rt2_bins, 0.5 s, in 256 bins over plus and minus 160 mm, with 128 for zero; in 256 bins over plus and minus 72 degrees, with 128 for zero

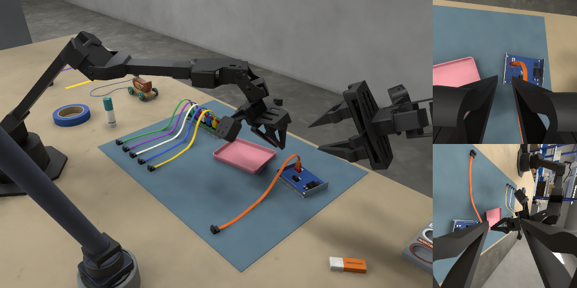R 376 -178 997, -6 88 -47, -10 46 88, 45. L 455 -42 883, 30 -31 -91, -29 -93 22, 20. Camera -178 -422 1350, 63 57 -53, 66 -75 -3

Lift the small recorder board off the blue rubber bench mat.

0 128 128 128 128 128 128 81 129 126 118 128 126 128 179
